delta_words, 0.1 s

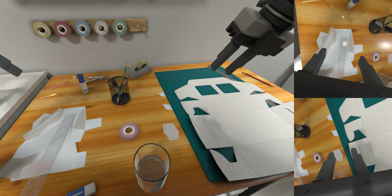R 201 144 308, -28 91 31, 96 28 4, 36. L -368 154 287, 28 91 30, 96 -28 -4, 72. Base. Head -2 39. Camera 1113, 0 63 78, 100 0 0

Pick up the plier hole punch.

L right 0 B502500489
